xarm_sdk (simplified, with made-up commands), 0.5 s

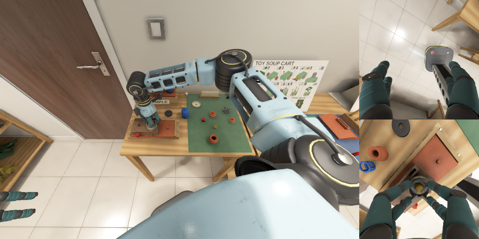R 500 -75 113, 1 -1 -100, -96 -29 0, 28, tips 19 -22 131, 19 22 130, -19 22 131, -19 -22 131. L 292 331 258, 0 0 -100, 0 -100 0, 112, tips 19 66 131, 19 -66 131, -19 -66 131, -19 66 131. Base. Head -28 53. Camera 119 -34 593, 53 -29 -80, -47 -88 0
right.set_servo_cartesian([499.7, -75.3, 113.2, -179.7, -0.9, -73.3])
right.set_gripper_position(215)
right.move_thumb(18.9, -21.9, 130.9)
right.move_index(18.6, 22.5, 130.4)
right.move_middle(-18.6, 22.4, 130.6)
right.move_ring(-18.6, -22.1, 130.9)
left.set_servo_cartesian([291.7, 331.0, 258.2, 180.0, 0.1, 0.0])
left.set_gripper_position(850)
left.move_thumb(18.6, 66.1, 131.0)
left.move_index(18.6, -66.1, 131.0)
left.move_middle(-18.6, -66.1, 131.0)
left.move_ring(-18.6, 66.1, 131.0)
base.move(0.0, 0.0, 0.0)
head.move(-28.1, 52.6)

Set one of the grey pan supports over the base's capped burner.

right.set_servo_cartesian([499.4, -74.7, 100.3, -179.7, -0.9, -73.3])
right.set_gripper_position(99)
right.move_thumb(18.5, -19.2, 129.9)
right.move_index(18.6, 18.7, 129.5)
right.move_middle(-18.6, 18.7, 129.7)
right.move_ring(-18.6, -18.4, 130.0)
left.set_servo_cartesian([291.7, 330.8, 258.3, 180.0, 0.2, 0.0])
base.move(0.1, 0.0, 0.0)
